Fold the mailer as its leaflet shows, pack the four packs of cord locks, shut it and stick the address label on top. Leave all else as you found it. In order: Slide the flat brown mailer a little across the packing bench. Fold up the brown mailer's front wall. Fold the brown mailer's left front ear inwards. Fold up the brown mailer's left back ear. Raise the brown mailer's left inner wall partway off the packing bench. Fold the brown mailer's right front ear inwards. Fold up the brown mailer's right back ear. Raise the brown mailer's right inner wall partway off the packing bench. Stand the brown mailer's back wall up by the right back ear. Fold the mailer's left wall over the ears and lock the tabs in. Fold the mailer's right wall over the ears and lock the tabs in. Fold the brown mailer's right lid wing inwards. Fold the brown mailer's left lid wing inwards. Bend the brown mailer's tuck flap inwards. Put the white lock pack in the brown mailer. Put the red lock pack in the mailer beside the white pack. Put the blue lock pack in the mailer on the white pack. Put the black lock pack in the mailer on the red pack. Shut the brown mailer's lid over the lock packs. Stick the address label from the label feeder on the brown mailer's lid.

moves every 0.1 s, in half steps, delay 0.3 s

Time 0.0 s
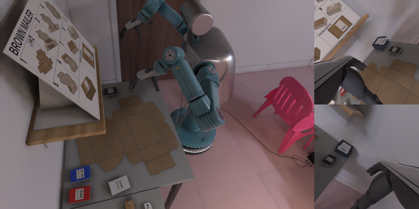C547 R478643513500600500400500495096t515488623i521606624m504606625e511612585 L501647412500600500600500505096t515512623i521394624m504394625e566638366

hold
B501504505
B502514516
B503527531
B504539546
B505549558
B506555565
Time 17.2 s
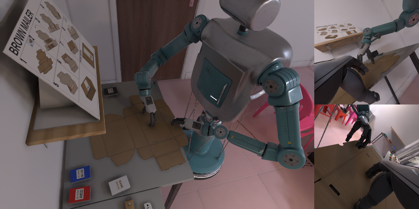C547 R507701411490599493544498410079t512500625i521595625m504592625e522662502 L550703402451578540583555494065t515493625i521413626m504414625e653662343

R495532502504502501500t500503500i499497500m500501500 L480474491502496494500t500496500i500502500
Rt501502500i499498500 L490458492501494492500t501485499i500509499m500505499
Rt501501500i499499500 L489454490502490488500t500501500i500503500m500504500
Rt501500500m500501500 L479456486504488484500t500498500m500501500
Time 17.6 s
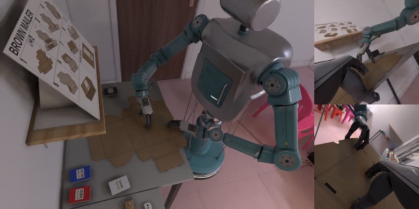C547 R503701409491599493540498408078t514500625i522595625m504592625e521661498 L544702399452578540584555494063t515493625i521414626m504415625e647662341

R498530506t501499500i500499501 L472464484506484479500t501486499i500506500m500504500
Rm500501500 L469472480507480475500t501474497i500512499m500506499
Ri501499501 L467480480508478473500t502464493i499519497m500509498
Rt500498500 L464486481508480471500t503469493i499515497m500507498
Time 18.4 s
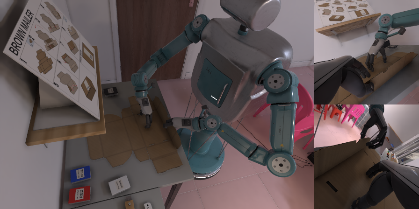C547 R503701409491599493540497408079t515500625i520596625m504593625e521661498 L536690393468587538595527518017t516465621i520438623m504427623e631656331

Rt500499499i501498500 L449518475t500488496i500509498m500513500
Rt501499500 L455524477t500489496i500509498m500513499
Rm500499501 L470524483500498500500t497512503i501493502m500501501
Rm500499500 L484524490t497516504i501488503m500494502
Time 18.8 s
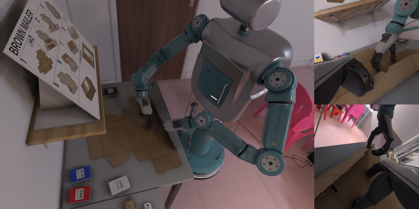C547 R503701409491599493540498408080t514501625i520596625m504594625e521661498 L528691389478590539595511529018t517465621i520437623m504427623e620655331

Lt496516504
Rt501499500 L495518496t495510502i500497501
Lt494504500
Lt494500499
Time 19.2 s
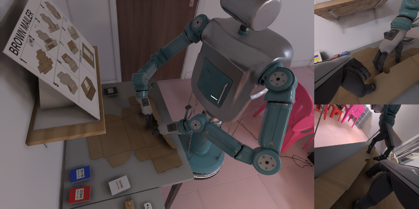C547 R503701409490599493540498408080t514500625i520596625m504594625e521661498 L523694387478589539595510530029t519476624i521432625m504432625e616655332

Lt494498499
Lt494496499
Rt501498500 L497510497t494495499
L497516497t493494499
L496522494t494493499
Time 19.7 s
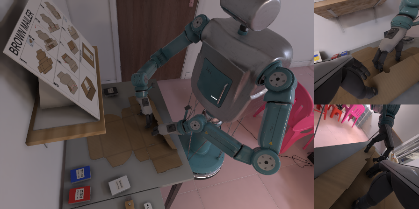C547 R503701409490599493540498408080t514500625i520596625m504594625e521661498 L523695387478589539595510530036t517482625i521431625m504431625e616656332

Rt501499500i502499501m500501501 L496526494t494492499
L496528494t493491499
L496528494t493489499
L496530494t493489499
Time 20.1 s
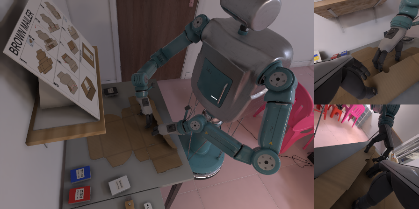C547 R503701409490599493540498408079t514500625i519596625m504594625e521661498 L523695387478589540595510530035t516481625i521431625m504431625e616656332

Lt493488498
Ri502498500m500498500 L496532494t493487498
Rt501499500 Lt492487498
Lt492486497
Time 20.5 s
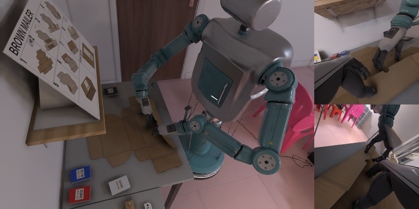C547 R503701409490599493539498408079t514501625i519596625m504594625e521661498 L523695387479589540595509529034t516480625i521431625m504431625e616656332

Rm500499500
R498530506 Lt491486497
L494526494t491485497
L504504489497502503500
L518482485496506505500t491488497i500497500m500497500
L536466496494512517500t491491497
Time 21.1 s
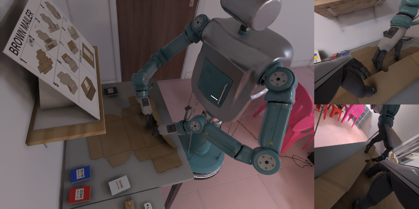C547 R503701409490599493539498408079t514500625i520595625m504593625e521661498 L524695387479589540595509529032t517478625i521431625m504431625e616656332

Ri501498501 L555464511494516523500i500499500m500499500
L566466511500518519500t499502499i500498500m500498500
L568468499505518508500t502503500i501500500m500499500
L571476479515514493500t506508502i500499500
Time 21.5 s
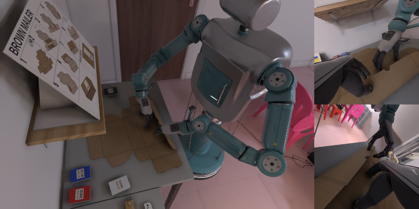C547 R503701409490599493540498408079t515500625i520596625m505593625e521661498 L528691386478589539596513524025t509469623i521429625m504429625e621653329

L579484465525512479500t506507502i500501500m500501500
L581488457527510473500t505506502
L579494458526508475500
L568518465518506485500
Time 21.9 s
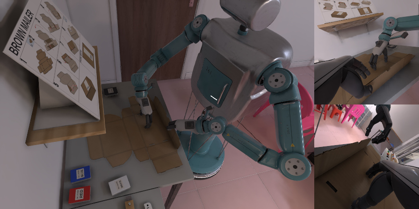C547 R503701409491599493540498408079t515500625i520596625m504593625e521661498 L543684386477586545597519514028t510471623i521428626m504428625e635644323

L554546473509502493500
L528568482
L503572491
L492548497
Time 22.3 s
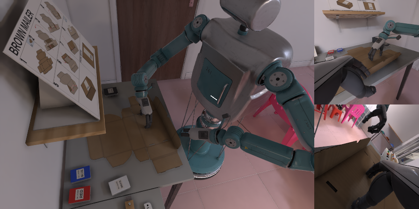C547 R503701409491599493540498408079t515500625i520595625m504593625e521661498 L560683379493580560600502509033t515477625i521429625m504429625e648625317

L494518498
hold
L499502497
L494502498
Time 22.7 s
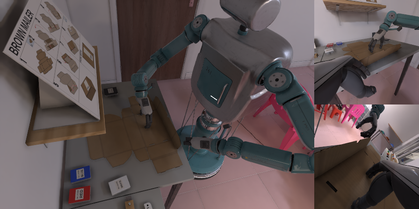C547 R503701409491599493540497408079t515500625i520595625m504593625e521661498 L564696377494579561600500509033t515477625i521429625m504429625e648628318

L472500494
L450496491e462508493
L441494487e458510493
L442494485500494500500t500502500i500498500m500498500e464516500
